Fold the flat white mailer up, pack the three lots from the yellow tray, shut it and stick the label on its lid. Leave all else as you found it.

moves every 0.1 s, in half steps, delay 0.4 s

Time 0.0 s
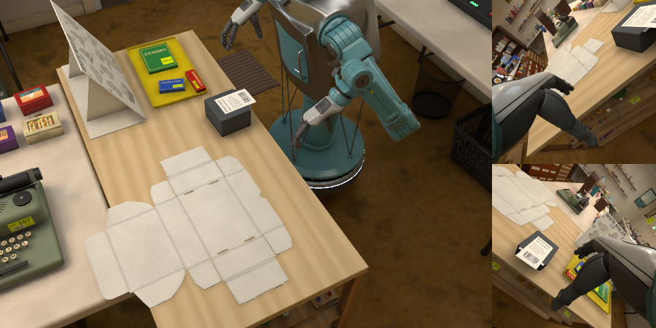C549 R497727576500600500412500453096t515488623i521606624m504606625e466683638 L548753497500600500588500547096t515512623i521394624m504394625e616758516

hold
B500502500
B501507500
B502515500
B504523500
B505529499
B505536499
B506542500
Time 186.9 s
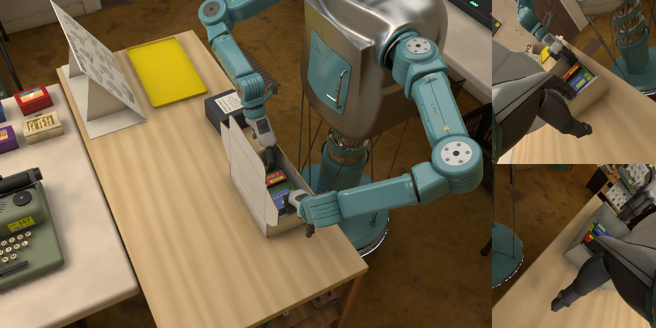C549 R512776502492598517542519412096t515487623i522605625m504606626e476708579 L535761429500600501544501410070t515496625i521411625m504411625e607685412

R499500482m500504499 Li500499499m500499501
R497500482
R497500482m499504499 Lm500499501
R497500482
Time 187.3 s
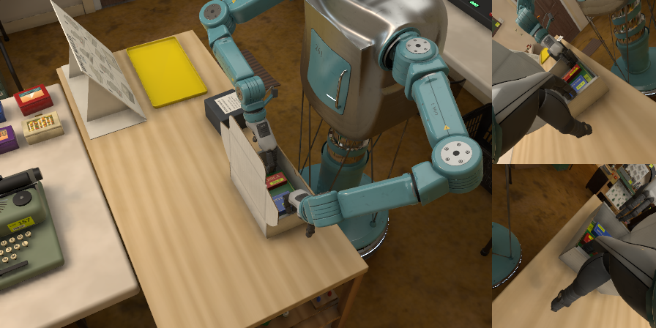C549 R513776499492598517543519412096t515487623i522604625m505604626e477709576 L535761429500600501544501410070t515496625i521411626m504411625e607685412

Rm499504499 Li500501500
Li500501500
Lm500498501
hold
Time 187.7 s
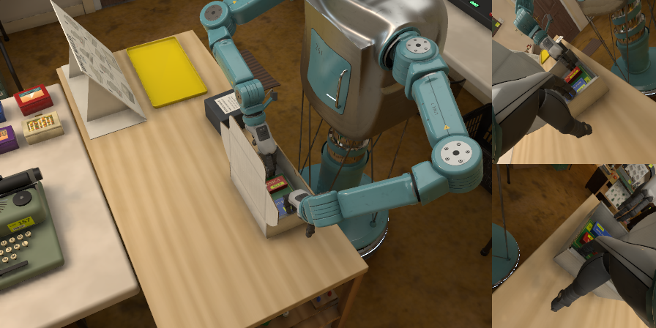C549 R512775495492598517542519411096t515487623i522604625m505605625e478708573 L535761429500600501544501410070t515496625i521410625m504411625e607685412

R500496500m499503500
R499472504 L502500498m499498501
R497442508 L502492500
R499418508m500499500 L500484500
R497408510m501498500 L500480500
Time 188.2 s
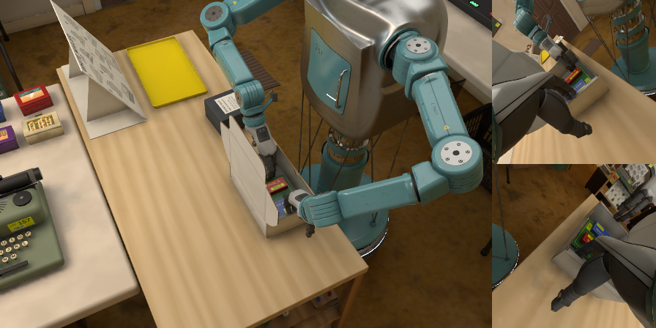C549 R512775494491598517542519411096t515487623i522604625m504606625e478708572 L535761429500600501544501410070t515496625i521411625m504411625e607685412

R482420529498496500500m501498500 L500480500m501501499
R461442552496494501500 L500480500
R444464575492492501500e478472596 L498478502500502502500
R438478586490492501500e484478613 L497476505
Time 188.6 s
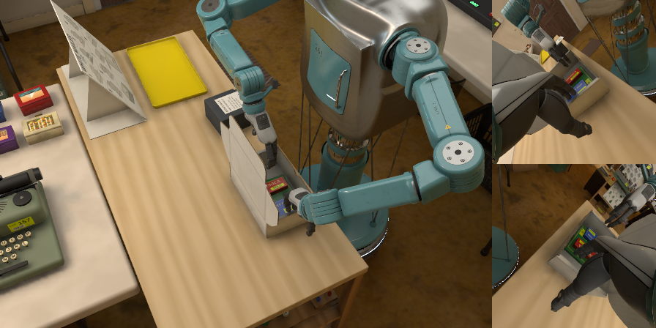C549 R512762496491598517542519411096t515487623i522604625m503608625e476702573 L535759429500600500544500410071t515496625i521411625m503409626e607685412

R436482588492492501500 L492476511499504504500
R436482588492492501500 L488476518497506507500
R434482586490492501500 L485476522497508508500
R434484588492492501500 L485476522497508508500
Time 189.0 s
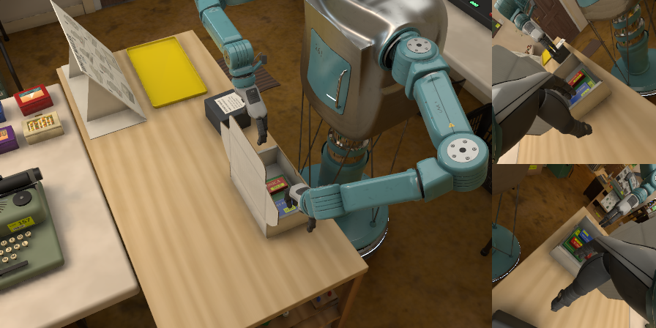C549 R503750508490599511546515413096t515487623i522604625m504607625e471694587 L535754430499600500543500410070t515496625i521411625m504410625e609683412

R434484588492490501500 L485476522497508508500
R434484588492490501500 L485476524497508508500
R434484588490492501500 L483476525495508509500
R434484588490492501500e541478571 L483476525495508509500
